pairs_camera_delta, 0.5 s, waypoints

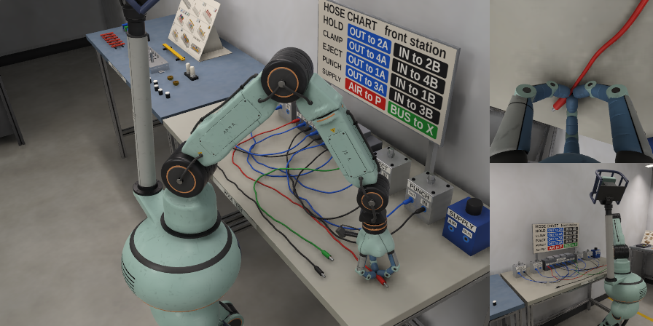R 341 290 1324, 14 88 46, 86 -34 37, 5, tips 0 -11 134, 10 6 133, -8 6 134. Base. Camera 1004, -7 -83 -56

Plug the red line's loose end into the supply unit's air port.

position x=+0 y=-7 z=-5 rotation rx=-0.1 ry=-0.5 rz=-0.2 grip=-5 thumb thumb_x=+0 thumb_y=+2 thumb_z=-2 index index_x=-3 index_y=-2 index_z=-2 middle middle_x=+6 middle_y=-5 middle_z=-3 | base forward=+0 left=+0 turn_left=+0.0
